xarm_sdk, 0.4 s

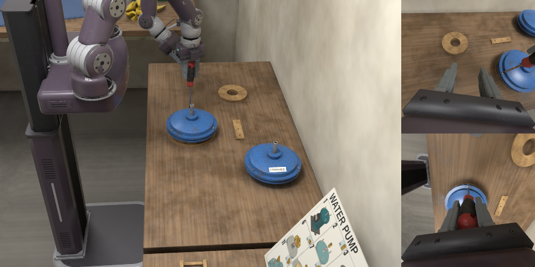R 370 96 200, -1 -1 -100, 95 32 -1, 33. L 369 250 169, 68 -24 -69, -34 -94 0, 48. Base. Camera 261 -1403 1080, 8 79 -61, 100 -9 2
right.set_servo_cartesian([369.5, 95.5, 199.8, -179.4, 0.4, 108.4])
right.set_gripper_position(297)
left.set_servo_cartesian([368.8, 249.8, 169.4, -179.7, -46.0, -20.3])
left.set_gripper_position(432)
base.move(0.0, 0.0, 0.0)

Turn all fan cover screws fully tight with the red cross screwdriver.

right.set_servo_cartesian([369.7, 95.1, 202.5, -179.6, 0.4, 108.4])
right.set_gripper_position(213)
left.set_servo_cartesian([368.7, 249.7, 169.5, -179.6, -46.0, -20.3])
base.move(0.1, 0.0, 0.0)
